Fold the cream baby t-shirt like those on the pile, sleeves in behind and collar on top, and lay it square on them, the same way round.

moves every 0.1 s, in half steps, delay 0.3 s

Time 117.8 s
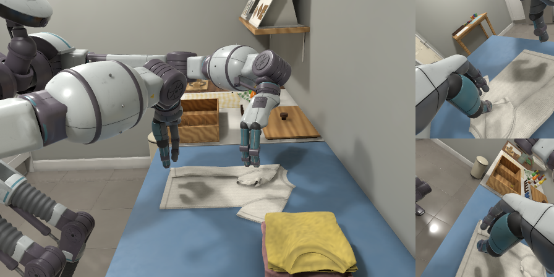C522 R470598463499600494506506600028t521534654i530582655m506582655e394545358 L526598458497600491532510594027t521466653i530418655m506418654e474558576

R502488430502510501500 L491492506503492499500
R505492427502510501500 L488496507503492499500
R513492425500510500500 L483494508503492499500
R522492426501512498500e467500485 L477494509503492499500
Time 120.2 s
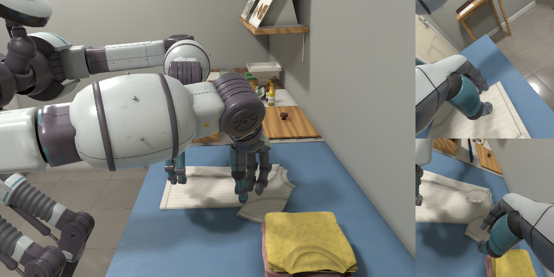C522 R522599418498600498552503585028t521533653i530582655m506582655e405546365 L476604447500600503504497600031t521467653i530417655m506416654e473545584

R510532507 L493520481
R508528505e502506504 L494516484
R505518503 L497510491
R502506501
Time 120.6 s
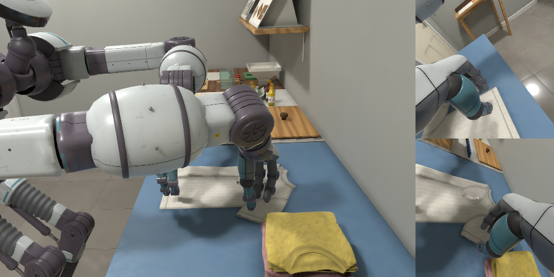C522 R525606420498600498553503585028t521533653i530582655m506582655e408550367 L473608442500600503503497600031t521467653i530417655m506416654e474548580

hold
hold
R500506500t500499500i500501500m500501500 L500504500
R502512501501500498500t500498500i500502500m500502500 L498508499
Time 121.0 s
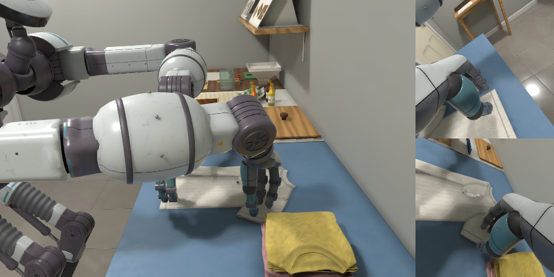C522 R526609420498600498553503585028t521533653i530582655m506582655e409550368 L472610440500600503503497600031t521467653i530417655m506416654e474548578

R502516504 L498512499
R502516504 L498514499
R502518504 L498516499
R502518504501500498500 L498516499e501502496
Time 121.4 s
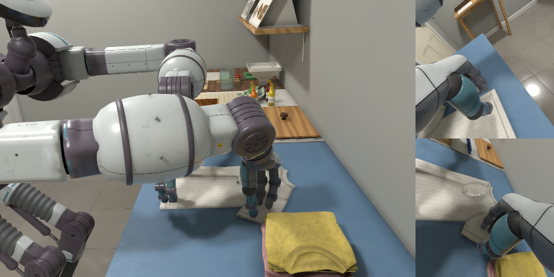C522 R527610420499600498553502585031t521532653i530584655m506583655e409551367 L472611440500600502503498600031t521467653i530417655m506416654e474549578

R502518504 L499514497
R503514502 L499510497
R502508501
Rm500501500
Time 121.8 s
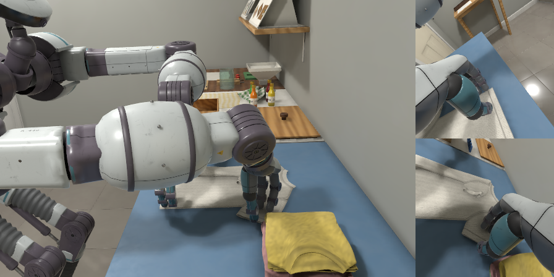C522 R527614421499600499553501585032t521531653i530584655m506584655e409553368 L472614440500600503503497600031t521467653i530417655m506416654e474550578

Ri500501500
Rm500502500
Rt500502500i500498500m500499500 Lt500498500i500502500m500502500
R502506504t500505500i500496500m500496500 L501502503t500495500i500505500m500505500
R505504508i500495500 L500504507i500505500
R506504509t500504500i500495500m500496500 L501504510t500496500i500505500m500505500
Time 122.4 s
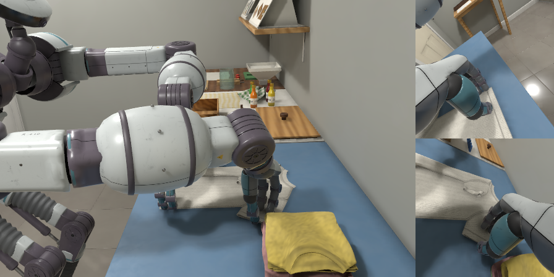C522 R527615422500600499553501585031t521531653i530583654m506584654e409554368 L471615439500600502503498600031t521467653i530417655m506416654e474550578

R508504510t500504500i500496500m500496500 L502502511t500496500i500505500m500505500
R508504510t500504500i500496500m500496500 L501502510i500505500m500505500
R507504512t500504500i500496500m500496500 L501502510t500497500i500506500m500505500
Rt500504500i500497501m500496501 Lt500497500i500506500m500505500
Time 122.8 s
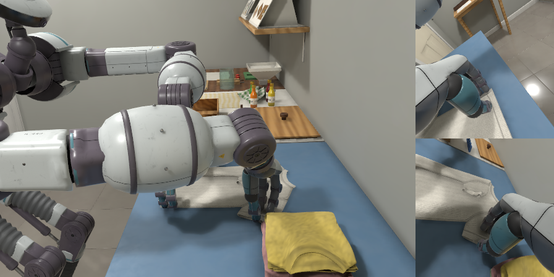C522 R528615423500600499553501585020t521537653i530577654m506578654e410554369 L471615441500600502503498600019t521462653i530422655m506422654e474551579

Rt500504500i500498501m500497501 Lt500497500i500506500m500505500
Rt500504500i500497501m500496501 Lt500497500i500506499m500505500
Rt500505500i500496500m500495500 Lt500496500i500506499m500505500
Rt500505500i500495500m500495500 Lt500496500i500506500m500505500
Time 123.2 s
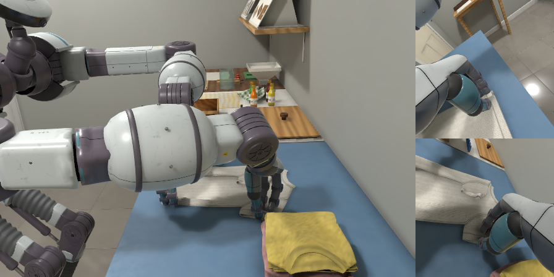C522 R529615425500600499553501585009t521541653i530570654m506573654e411554370 L471615442500600502503498600008t521458653i530429655m506429654e473551581

Rt500505500i500494500m500495500 Lt500495500m500505500
Rt500505500i500495500m500495500 Lt500495500i500505499m500505500
Rt500506500i500495499m500495500 Lt500494500m500505500
Rt500505498i500495498m500499499 Lt500495498i500505498m500501499
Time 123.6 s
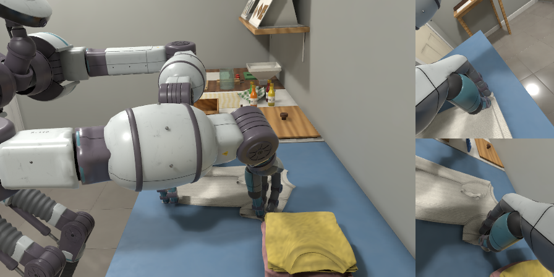C522 R529615425500600499553501585000t522546653i530566655m506567654e411554370 L471615442500600502503498600000t521455653i530435655m506434655e473551581

Rt501512497i499491497m500497499 Lt501489497i499509497m500503498
Rt501518494i499487495m500496498 Lt502483494i499512495m500505497
Rt502519494i499486495m500495498 Lt502482494i499513495
hold
